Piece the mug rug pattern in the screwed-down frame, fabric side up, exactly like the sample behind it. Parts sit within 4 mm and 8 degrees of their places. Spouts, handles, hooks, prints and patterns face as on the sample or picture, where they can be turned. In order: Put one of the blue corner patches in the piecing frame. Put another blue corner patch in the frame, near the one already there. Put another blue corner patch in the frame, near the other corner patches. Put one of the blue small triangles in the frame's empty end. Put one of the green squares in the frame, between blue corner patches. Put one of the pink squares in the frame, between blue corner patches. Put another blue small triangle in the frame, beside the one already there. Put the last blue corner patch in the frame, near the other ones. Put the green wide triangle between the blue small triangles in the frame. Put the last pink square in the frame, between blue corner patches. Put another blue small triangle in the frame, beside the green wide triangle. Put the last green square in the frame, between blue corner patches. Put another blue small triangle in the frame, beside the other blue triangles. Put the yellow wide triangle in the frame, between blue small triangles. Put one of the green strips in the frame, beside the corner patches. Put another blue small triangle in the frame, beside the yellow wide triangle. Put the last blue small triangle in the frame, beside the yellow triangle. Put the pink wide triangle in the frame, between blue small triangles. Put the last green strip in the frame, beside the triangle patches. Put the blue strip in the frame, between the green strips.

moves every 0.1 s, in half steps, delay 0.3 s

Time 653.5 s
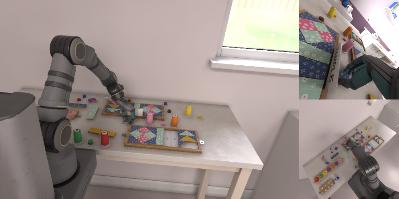C528 R478642460500600500584500446019t512521605i520553606m506554606e433548412

Rt500499500i500501500m500501500
Rt500499500
Rt500498500i500502500m500502500
Rt500497500i500503500m500503500
Rt500494500i500507500m500507500
Rt500494500i500509500m500508500
Rt500497500
Ri500503500
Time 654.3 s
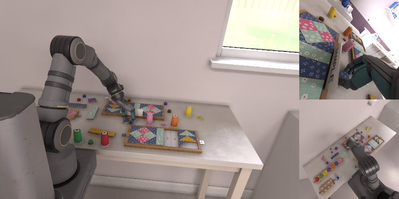C528 R478642459500600500584500446023t512520605i520555606m506555606e433548412

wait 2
R500498500
R500488500
R500476500
R501464502
R500462500
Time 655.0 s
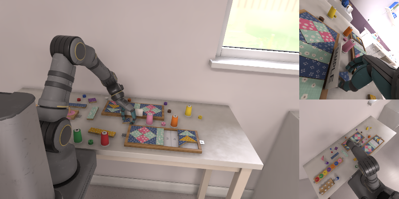C528 R478642459500600500584500446037t512515605i520564606m506564606e433548412

R500470500
hold
hold
hold
hold
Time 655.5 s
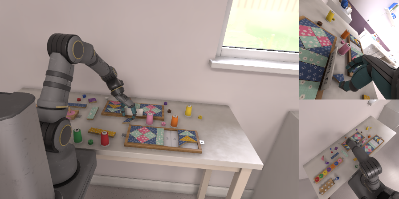C528 R478636459500600500584500446037t512515605i520564606m506564606e433546409

hold
hold
R501502502
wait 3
R500512500500496500500t501502500i500498500m500499500
R500524500500494500500t501504499i500497499m500498499
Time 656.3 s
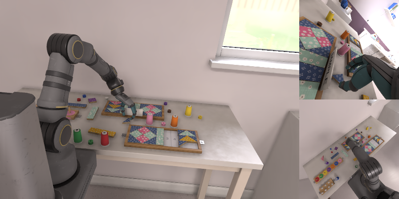C528 R478635460500600500584500446037t512515605i520564606m506564606e433546409

R500532500t500502500m500498500
R500532500t500501500i500499500
R500524500
R501516502
hold
hold
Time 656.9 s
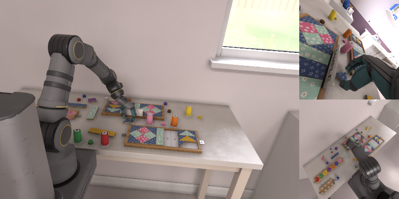C528 R478640460500600500586500448032t513517604i520561605m506562605e433547411

R502500499
Rt500505500i500494500m500494500
hold
Rt500505500i500494500m500494500
Rt500504500i500494500m500494500
Rt500504500i500494500m500494500
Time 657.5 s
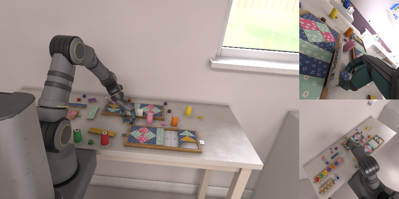C528 R478642460500600500586500448030t513518605i520560606m506561606e433548412

Rt500500499i500497500m500499500
Rt500503499i499499499m500499499
hold
hold
hold
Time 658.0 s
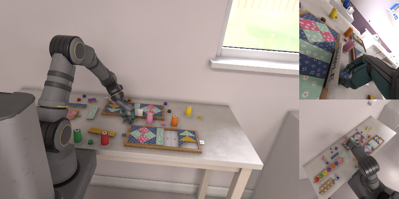C528 R478642460500600500586500448019t513521605i520553606m506553606e433548412

Rt500502500i500499500
Rt500501500m500499500
Rt500499500i500501500m500501500
Rt500499500m500502500
Rt500498500i500502500m500502500
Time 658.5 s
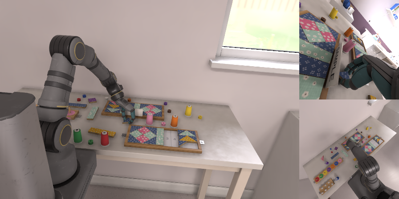C528 R478642460500600500586500448020t513522604i520554605m506554606e433548412

Rt500497500i500503500m500503500
Rt500494500i500507500m500507500
Ri500508500m500508500
hold
Rt500499500
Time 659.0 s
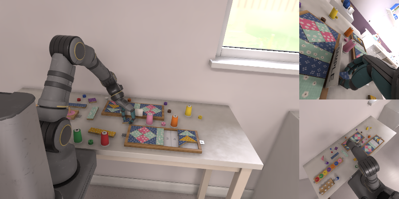C528 R478642460500600500586500448023t513520605i520555606m506556606e433548412

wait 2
R500498500
R500488500
R500476500
R500464500
R500460500
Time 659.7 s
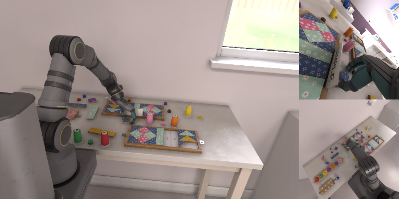C528 R478642460500600500586500448037t512515605i520564606m506564606e433548412

R501470502
hold
hold
hold
R499514498500498500500t500502500i500499500m500499500
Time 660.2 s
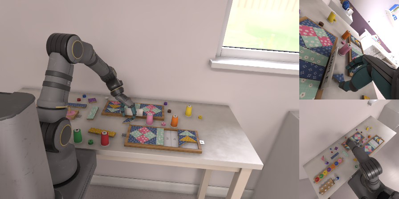C528 R478636460500600500586500448037t512515605i520564606m506564606e433546409

R499526498500496500500t500504499i500498499m500498499
R500536500t500502500i500498500m500497500
R501532502t500503500m500498500
R501524502m500499500
R500516500t500499500
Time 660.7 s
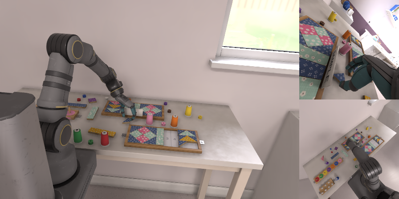C528 R477637460500600500586500449034t513516604i520563605m506563606e433546409

Rt500499500
hold
hold
Rt500505500i500494500m500495500
hold
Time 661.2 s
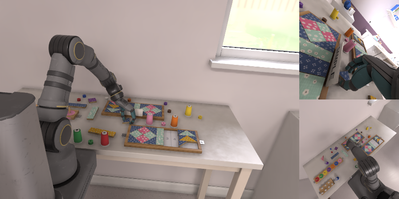C528 R477642460500600500586500450032t513517604i520562606m506561605e433548412

Ri500494500m500495500
Rt500504500i500494500m500495500
Rt500504500i500494500m500495500
Rt500499500i500498500m500497500
Rt500502499i500499499m500499499
Rt500503499
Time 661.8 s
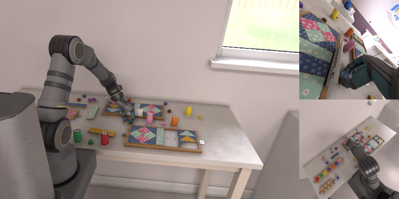C528 R477642460500600500586500450020t513522605i520555606m506555606e433548412

hold
hold
Rt500502500
Rt500501500
Rt500499500i500501500m500501500
Rt500498500
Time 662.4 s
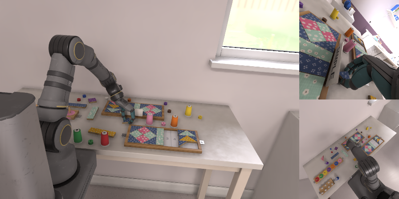C528 R477642460500600500586500450020t512522604i520554605m506555605e433548412

Rt500498500i500502500m500502500
Rt500497500i500503500m500503500
Rt500494500i500508500m500507500
Ri500508500m500507500
hold
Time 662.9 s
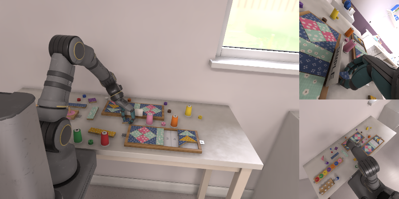C528 R477642460500600500586500450023t512520605i520555605m506556605e433548412

hold
hold
hold
R500498500
R500488500
R500476500
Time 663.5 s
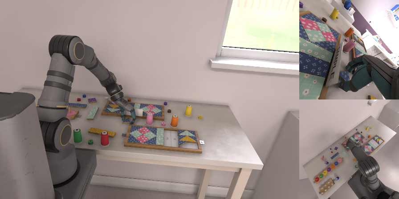C528 R477642460500600500586500450037t512514605i520564605m506564605e433548412

R502464499
R502460499
R502470501
hold
hold
R500500500
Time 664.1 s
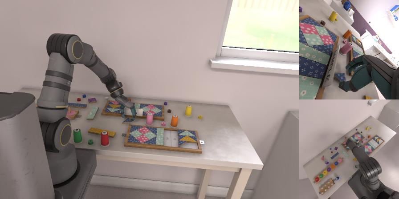C528 R477637460500600500586500450037t512514605i520564605m506564605e432546409

hold
R500502500t501503500i500498500m500498500
R498512501t501504500m500499500e508504506
R498524501t500502500m500498500
R498532501t500503500i499499500
R500532500t499500500i500499500
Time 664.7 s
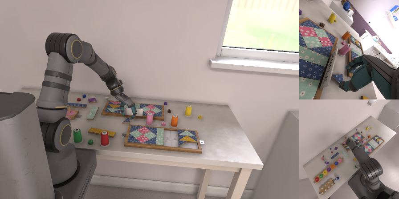C528 R477635460500600500586500450036t512515605i520564605m506563605e432546408

R500526500t500499500
R500516500t500499500
R501508502
hold
hold
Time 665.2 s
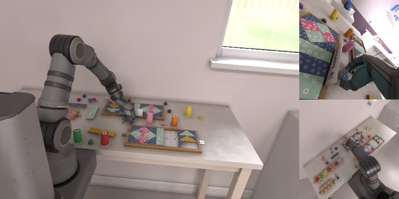C528 R477641460500600500587500450031t512517605i520561605m506562605e434547411

Rt500503500i500497500m500497500
Rt500505500i500495500m500495500
Rt500505500i500495500
Rt500505500i500495500m500495500
Rt500505500i500495500m500495500
Ri500495500m500495500
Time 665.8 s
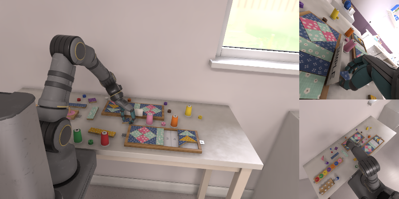C528 R477642460500600500586500450029t512518605i520560605m506560605e434548412

Rt500502500i499499500m500499500
Rt500503499
hold
hold
hold
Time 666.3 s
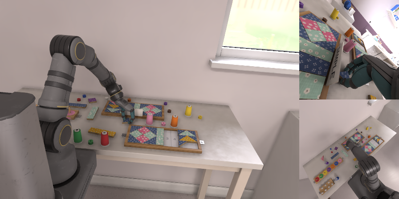C528 R477642460500600500586500450020t512522605i520554606m506555606e434548412

R500474500
R502448499
R507416496500496500500
R516406491498492499500
R538414480497482497500
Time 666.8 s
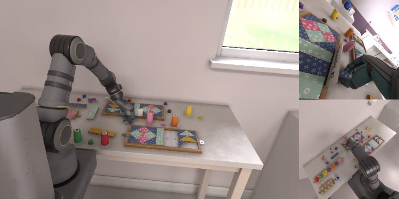C528 R477640460500600500586500450020t513523605i520555606m506555606e434548411

R560436469496472495500
R580466459498464494500
R587486455498458494500
R588498453498458492500
R588500453498458492500
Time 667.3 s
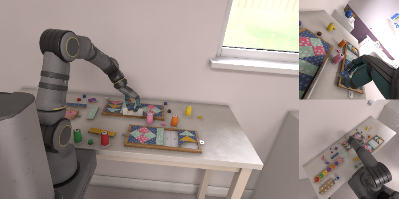C528 R483624457502600499591498458020t513523605i520555606m506555606e432542400

R589500454500458492500
R589500454500458492500
R589500454500458492500
R589500454500458492500
R589500454502458493500
